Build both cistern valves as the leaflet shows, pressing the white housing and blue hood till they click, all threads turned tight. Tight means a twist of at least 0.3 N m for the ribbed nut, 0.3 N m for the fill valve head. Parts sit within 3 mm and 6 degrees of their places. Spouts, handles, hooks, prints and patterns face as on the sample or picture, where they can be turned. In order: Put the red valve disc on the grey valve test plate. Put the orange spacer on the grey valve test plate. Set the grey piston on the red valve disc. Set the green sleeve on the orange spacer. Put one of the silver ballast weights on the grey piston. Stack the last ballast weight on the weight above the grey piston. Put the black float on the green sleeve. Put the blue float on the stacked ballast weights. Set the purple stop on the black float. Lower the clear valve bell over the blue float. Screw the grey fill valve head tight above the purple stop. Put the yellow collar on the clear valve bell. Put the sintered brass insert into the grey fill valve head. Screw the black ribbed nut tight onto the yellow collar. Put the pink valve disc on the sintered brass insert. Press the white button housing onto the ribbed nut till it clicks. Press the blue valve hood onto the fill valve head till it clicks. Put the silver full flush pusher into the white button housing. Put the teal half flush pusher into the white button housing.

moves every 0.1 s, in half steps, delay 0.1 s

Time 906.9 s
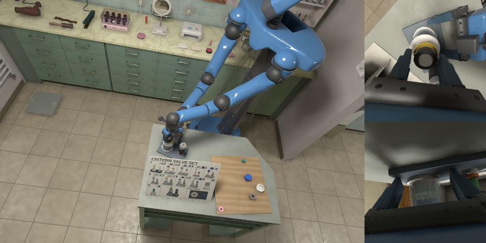C555 R530846439473569433593500462094e588787543 L525817432500600500566500575053e597754464

L497502497500398500500
L497502497500398500500
L499504499500404500500
L497502497500440500500
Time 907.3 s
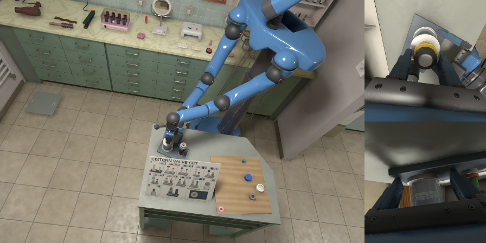C555 R530846439473569433593500462094e588787543 L525817432500600500486500599053e598755464

hold
hold
L497502497500500500494
hold
hold
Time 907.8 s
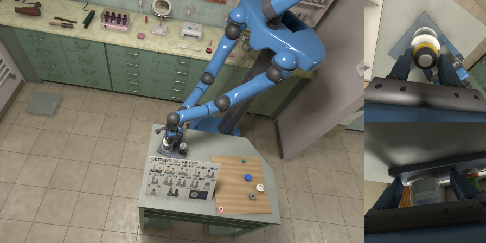C555 R530846439473569433593500462094e588787543 L525817432500600500477500597053e598755464

hold
L499502499501500499494
hold
L497502497500500500494
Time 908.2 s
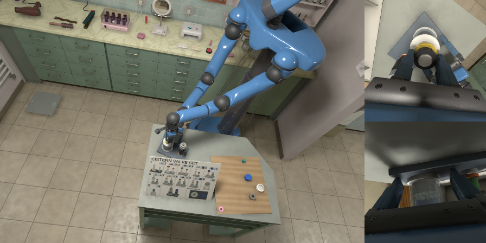C555 R529846439473569433593500462094e588787543 L525817432500600500477500597044e597754464

hold
L497502497500506500500
L497502497500544500500
L497502497500584500500
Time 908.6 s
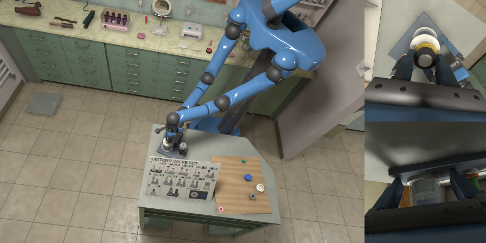C555 R530846439473569433593500462094e588787543 L525817432500600500491500600043e597754464

L497502497500600500500
L497502497500602500500
L498502496500602500500
L498502496500602500500
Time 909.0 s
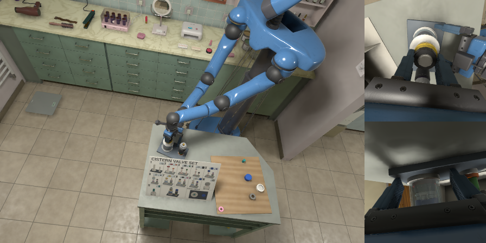C555 R530846439473569433593500462094e588787543 L525817432500600500563500578043e597754464

L498502496500604500500
L497502497500604500500
L497502497500602500500
L497502497500602500500
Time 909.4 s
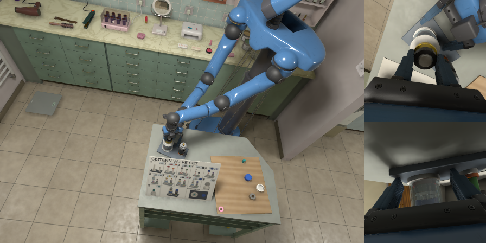C555 R530846439473569433593500462094e588787543 L525817432500600500600500500043e597755465

L497502497501604499500
L497502497501604499500
L496502496501602501500
L496502496500602500500
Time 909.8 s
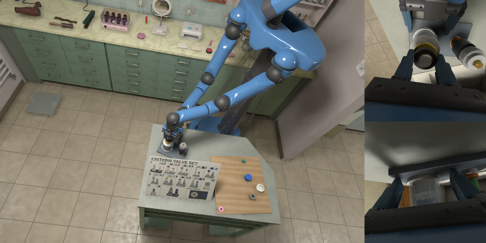C555 R530846439473569433593500462094e588787543 L525817432500600500571500430043e597754464

L496502496500604500500
L496502496501604501500
L496502496500602500500
L497502497500602500500
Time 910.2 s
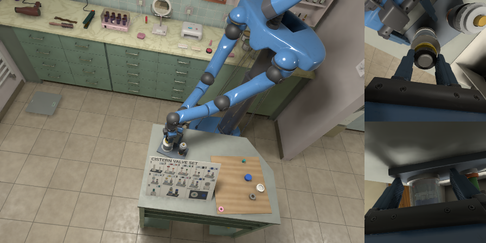C555 R530846439473569433593500462094e588787543 L525818432500600500510500400043e597754464

L497502497501604501500
L497502497501604499500
L497502497501602499500
L497502497503604500500
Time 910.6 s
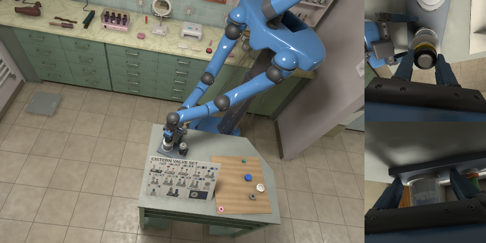C555 R530846439473569433593500462094e587787543 L525818432500600500436500423043e597754464

L497502497503604500500
L497504497503602500500
L497504497501602499500
L497504497501604499500
